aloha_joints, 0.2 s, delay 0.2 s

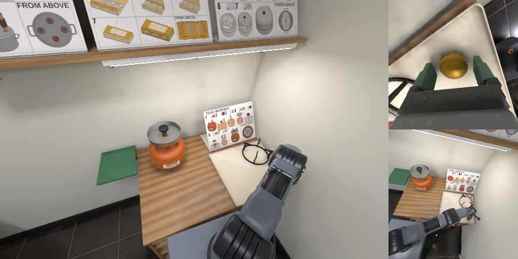R joints 60 75 59 -14 39 60, 340 -539 26, -6 -20 -98, -95 32 -1, 78. Torso joints 586. Base. Camera 20 140 842, 72 -23 -66, -31 -95 0
[1.044, 1.310, 1.022, -0.247, 0.678, 1.042, 0.83, 0.586, 0.000, 0.000, 0.000]

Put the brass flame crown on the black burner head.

[1.044, 1.310, 1.022, -0.247, 0.678, 1.042, 0.47, 0.586, 0.000, 0.000, 0.000]
